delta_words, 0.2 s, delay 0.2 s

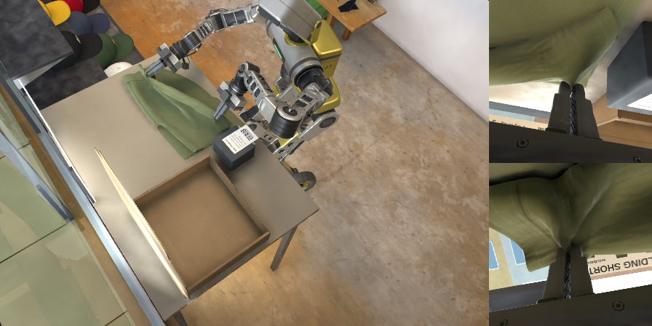R -308 1312 1102, -78 31 -55, 58 1 -81, 3. L -32 1311 907, -52 77 -37, 58 0 -81, 3. Base. Camera 1403, 5 88 47, 100 -5 0

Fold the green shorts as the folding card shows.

R left 17 up 5 near 9 cw 1 close 3 L left 19 up 10 near 14 tipaway 0 close 2 B500500500
